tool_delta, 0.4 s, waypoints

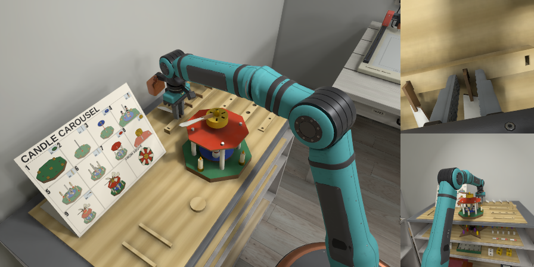R -82 791 924, 3 100 -2, -56 0 -83, 23. Base. Camera 834, 0 70 72, 100 0 0

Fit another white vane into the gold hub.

R500499493500500500477 B500500500
